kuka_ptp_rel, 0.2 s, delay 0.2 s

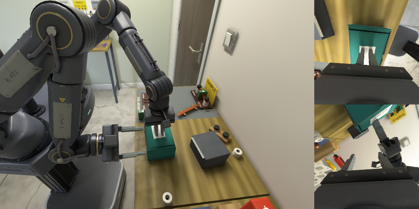R joints -28 63 -39 142 -13 -98 -143, 460 -138 169, 94 29 -18, -19 88 44, 70. L joints -21 62 11 76 -35 56 -28, 521 -39 97, 3 1 -100, -98 -21 -3, 12. Torso joints 576. Base. Camera 527 -431 579, -3 77 -64, 100 6 1

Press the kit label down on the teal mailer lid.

L: PTP_REL {A1 1.72, A2 -5.53, A3 0.53, A4 3.75, A5 0.67, A6 1.37, A7 -1.72}
L: GRIP(49.7)
